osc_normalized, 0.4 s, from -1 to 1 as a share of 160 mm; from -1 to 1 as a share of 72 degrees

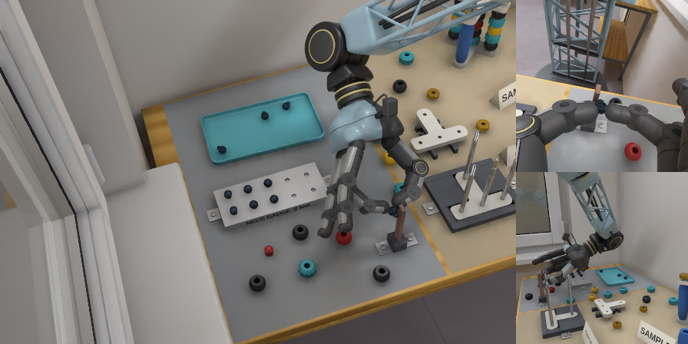R 500 206 867, -89 -7 -45, -16 97 16, 7, tips 0 -17 159, 30 94 177, 0 13 161, -30 105 172. Base. Camera -47 462 1715, 62 -6 -78, -19 -98 -8

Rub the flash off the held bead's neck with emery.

[0.007, 0.010, -0.202, 0.000, 0.000, 0.000, 1.00, 0.000, 0.000, 0.000, 0.000, 0.000, 0.000, 0.000, 0.000, 0.000, 0.000, 0.000, 0.000, 0.000, 0.000, 0.000]
